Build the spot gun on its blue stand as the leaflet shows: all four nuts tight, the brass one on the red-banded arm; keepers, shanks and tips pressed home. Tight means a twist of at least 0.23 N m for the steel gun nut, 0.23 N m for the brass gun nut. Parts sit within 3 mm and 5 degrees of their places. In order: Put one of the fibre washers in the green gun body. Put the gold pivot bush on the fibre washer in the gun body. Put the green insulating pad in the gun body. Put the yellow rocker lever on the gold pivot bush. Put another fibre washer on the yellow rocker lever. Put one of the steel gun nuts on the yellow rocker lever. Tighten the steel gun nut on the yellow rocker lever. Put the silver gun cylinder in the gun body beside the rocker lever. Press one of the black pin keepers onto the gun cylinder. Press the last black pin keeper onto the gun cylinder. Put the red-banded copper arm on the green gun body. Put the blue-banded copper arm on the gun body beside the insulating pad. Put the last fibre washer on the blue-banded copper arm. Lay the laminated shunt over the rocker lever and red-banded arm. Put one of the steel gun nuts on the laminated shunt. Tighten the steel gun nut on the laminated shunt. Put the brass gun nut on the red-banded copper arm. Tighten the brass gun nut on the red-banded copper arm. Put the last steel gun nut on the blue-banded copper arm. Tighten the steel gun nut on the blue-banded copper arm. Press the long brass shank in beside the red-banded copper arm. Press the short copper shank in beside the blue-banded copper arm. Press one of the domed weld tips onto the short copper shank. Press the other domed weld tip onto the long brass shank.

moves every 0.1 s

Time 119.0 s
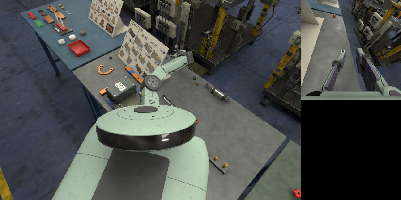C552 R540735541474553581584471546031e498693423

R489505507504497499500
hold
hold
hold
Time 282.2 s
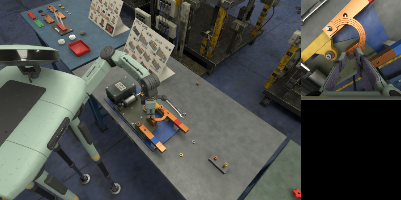C552 R498725402500600500517500401025e441682470

R500500500500442500500
R500500500500442500500
R500500500500441500500e497491498
R500500500500441500500e501500499
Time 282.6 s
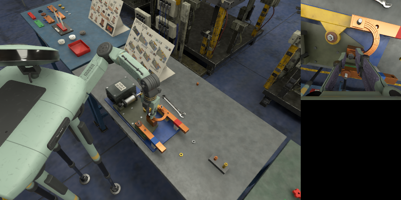C552 R498725402500600501586500449025e438675469

R500500500500442500500e501500499
R500500500500441500500e500500500
R500499500500441500500e499498500
R500500500500441500500e501503501
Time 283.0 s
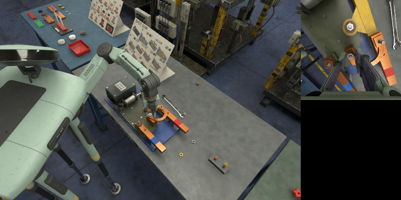C552 R498725402500600501597500523025e438675469

R500500500500443500500
R500500500500442500500e500501501
R499500500500442500500
R499501500500441500500e500503501
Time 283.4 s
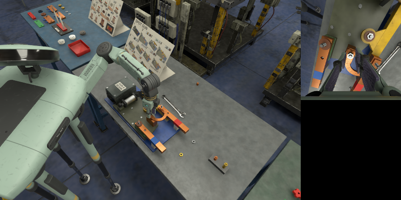C552 R498725402499600500536500593025e438674469

R500500500500442500500e501505501
R500500499499441500500e501504501
R500500499500442500500e500499500
R500500500500441500500e499498500
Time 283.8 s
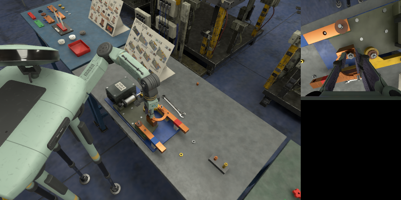C552 R498725402500600500450500587025e438675469

R500500500500442500500e500502501
R500500500500443500500e499499500
R501500499500441500500e501502500
R501500499500445500500
